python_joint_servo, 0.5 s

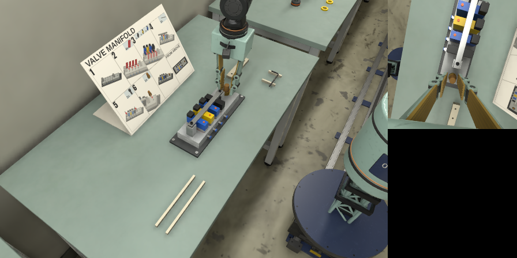R joints 74 35 118 0 28 99, 210 -639 956, 0 0 -100, 12 -99 0, 34. Torso joints 151. Camera 969 -280 1733, -52 -35 -78, -56 83 0
arm.servo_j([1.298, 0.604, 2.053, 0.005, 0.487, 1.721])
arm.gripper.move(0.034)
torso.move(0.151)

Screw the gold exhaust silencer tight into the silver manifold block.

arm.servo_j([1.297, 0.608, 2.054, 0.002, 0.483, 1.123])
arm.gripper.move(0.000)
